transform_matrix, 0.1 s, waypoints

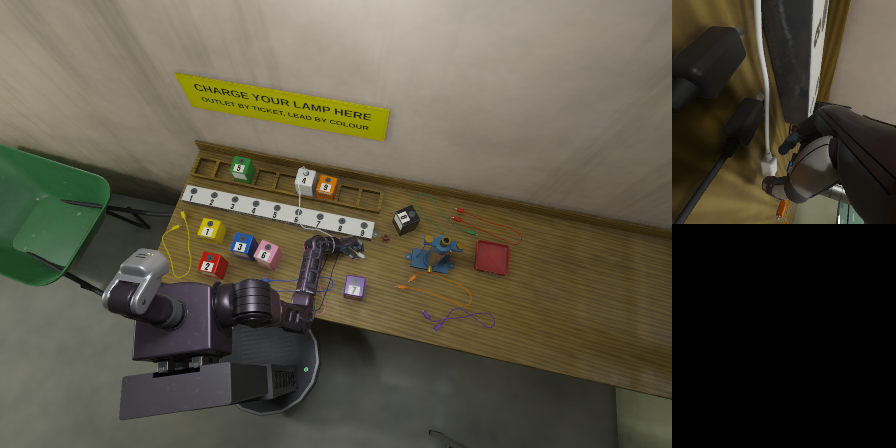R 294 -485 20, -51 -57 -64, 75 -67 0, 16, tips 13 19 105, 13 60 105, 6 36 62, -8 34 56, -18 33 50. Base. Camera -120 -359 1387, 37 -4 -93, -13 -99 -1
matrix: 0.423 0.747 -0.513 0.294 0.481 -0.665 -0.571 -0.485 -0.768 -0.005 -0.641 0.020; gripper: 0.016; thumb: 0.013 0.019 0.105; index: 0.013 0.060 0.105; middle: 0.006 0.036 0.062; ring: -0.008 0.034 0.056; little: -0.018 0.033 0.050
base: 0.000 0.000 0.000

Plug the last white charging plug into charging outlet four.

matrix: 0.424 0.747 -0.512 0.295 0.481 -0.665 -0.571 -0.485 -0.767 -0.004 -0.641 0.012; index: 0.013 0.060 0.106; middle: 0.006 0.036 0.061; ring: -0.008 0.034 0.055; little: -0.018 0.033 0.049
